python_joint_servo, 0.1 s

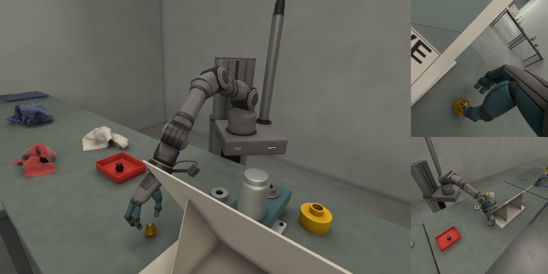R joints 48 61 25 57 -51 34 43, 574 -382 909, 0 0 -100, 64 -76 0, 38, tips 13 14 105, 18 65 106, 3 65 105. Torso joints 578. Base. Camera 1006 -305 1308, -91 13 -38, 13 99 3
arm.servo_j([0.836, 1.072, 0.433, 1.002, -0.883, 0.596, 0.748])
arm.gripper.move(0.038)
arm.move_thumb(0.013, 0.014, 0.105)
arm.move_index(0.018, 0.065, 0.106)
arm.move_middle(0.003, 0.065, 0.105)
torso.move(0.578)
base.move(0.000, 0.000, 0.000)

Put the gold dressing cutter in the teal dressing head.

arm.servo_j([0.838, 1.066, 0.428, 1.018, -0.886, 0.585, 0.758])
arm.gripper.move(0.039)
